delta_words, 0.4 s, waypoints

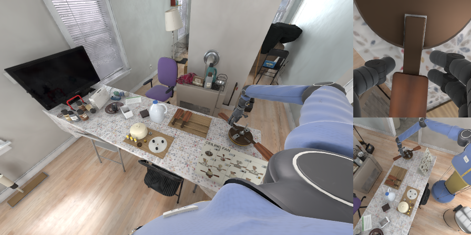R 549 875 773, 1 100 -1, -87 0 -49, 48, tips 0 -36 177, 15 34 178, -15 35 178. Base. Head -23 46. Camera 1742, 0 72 69, 100 1 0

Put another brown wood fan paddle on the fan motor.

R left 53 up 32 away 11 tipaway 9 cw 4 tipright 1 close 11t500507499i500494499m500494499 B500500500 E501500
